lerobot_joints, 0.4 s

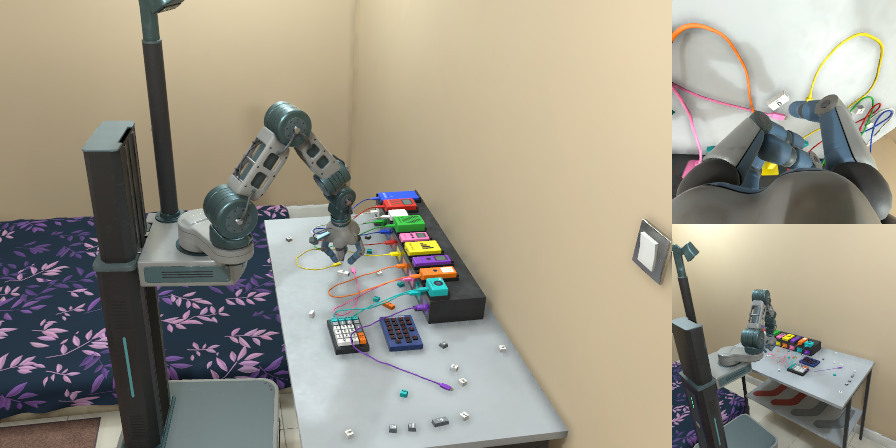R joints 56 -82 31 122 -13 16 -45, 462 92 58, 8 27 -96, 24 93 28, 0, tips 0 21 128, 22 0 158, 0 -19 95, -22 0 157. Torso joints 585. Base. Camera 322 -1707 1115, 6 89 -46, 100 -6 2
{"j1.pos": 55.9, "j2.pos": -81.7, "j3.pos": 30.5, "j4.pos": 121.9, "j5.pos": -12.8, "j6.pos": 16.0, "j7.pos": -44.6, "grip.pos": 0, "thumb_x.pos": 0.0, "thumb_y.pos": 21.5, "thumb_z.pos": 128.0, "index_x.pos": 21.9, "index_y.pos": 0.0, "index_z.pos": 157.6, "middle_x.pos": 0.0, "middle_y.pos": -18.7, "middle_z.pos": 95.3, "ring_x.pos": -22.1, "ring_y.pos": 0.0, "ring_z.pos": 157.3, "t1.pos": 585.4, "forward.pos": 0.0, "left.pos": 0.0, "turn_left.pos": 0.0}

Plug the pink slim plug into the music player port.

{"j1.pos": 54.6, "j2.pos": -75.7, "j3.pos": 35.2, "j4.pos": 114.6, "j5.pos": -19.2, "j6.pos": 25.6, "j7.pos": -71.4, "grip.pos": 0, "thumb_x.pos": 0.0, "thumb_y.pos": 27.4, "thumb_z.pos": 121.6, "index_x.pos": 21.9, "index_y.pos": 0.0, "index_z.pos": 157.5, "middle_x.pos": 0.0, "middle_y.pos": -23.3, "middle_z.pos": 98.0, "ring_x.pos": -22.2, "ring_y.pos": 0.0, "ring_z.pos": 157.2, "t1.pos": 585.4, "forward.pos": -0.1, "left.pos": 0.0, "turn_left.pos": 0.0}
